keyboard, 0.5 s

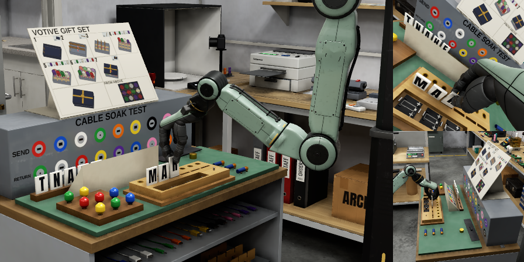R -63 513 1792, -2 100 2, -75 -2 66, 1, tips 19 47 149, 30 66 150, 9 67 150, -13 51 68. Base. Camera 627, 0 24 97, 100 -1 0

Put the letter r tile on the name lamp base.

> d1 s1 x1 middle 0 -1 -1
